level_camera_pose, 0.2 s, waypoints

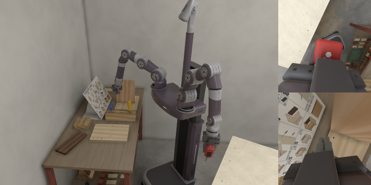R -236 986 1929, -23 87 44, 90 1 44, 6. L 419 913 1022, 0 100 0, -97 0 24, 46. Base. Camera 1908, 0 45 89, 100 0 0
R441747732477587544590501544006 L605728505500600500403500524046 B500500500

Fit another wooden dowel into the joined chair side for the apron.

R446757737483587547594501533000 L605728506500600500403500524036
